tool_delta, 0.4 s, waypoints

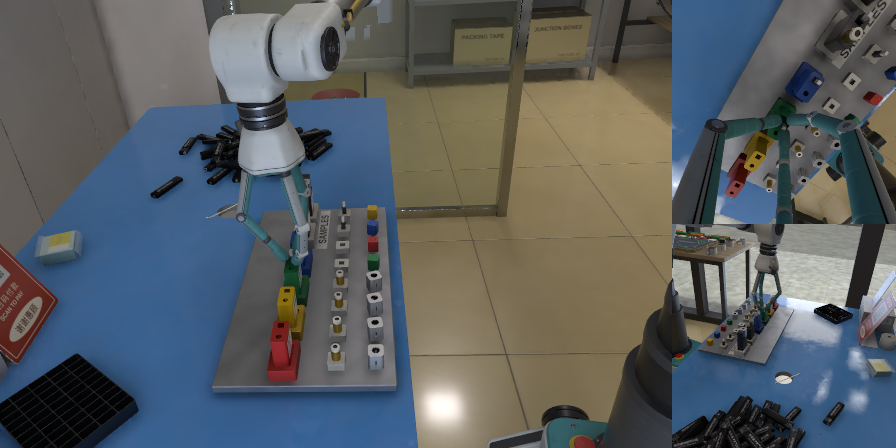R -93 454 640, 6 100 1, 100 -6 3, 9, tips 0 -10 199, 9 5 199, -10 6 199. Base. Camera 538, -3 54 84, 100 6 0

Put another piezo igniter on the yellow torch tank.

R500500500500500500510t500494500i504502500m497501500 B500500500
